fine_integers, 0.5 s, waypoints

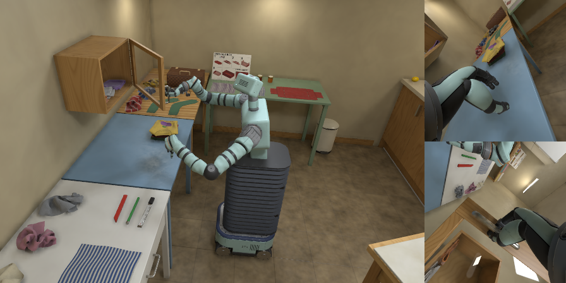R 609 -13 455, 98 7 -17, -7 100 0, 0, tips 12 39 102, 18 41 105, 3 37 102. L 548 181 141, 5 -13 -99, -39 91 -14, 42, tips 12 -12 104, 18 -67 105, 4 -67 105. Base. Camera 219 1711 1227, 4 -84 -54, -100 -8 5
60942,-1280,45483,-599,17452,480,0,1154,3911,10174,1781,4092,10498,291,3675,10216,54771,18092,14124,-6296,30461,-2135,4237,1246,-1181,10448,1785,-6663,10521,356,-6695,10507,0,0,0

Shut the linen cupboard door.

58463,-4413,45534,-629,17465,430,0,1756,6769,8384,1490,1742,9054,469,3172,9908,54716,18077,14154,-6297,30455,-2149,4257,1256,-1155,10452,1786,-6734,10538,338,-6713,10496,2130,2994,-2
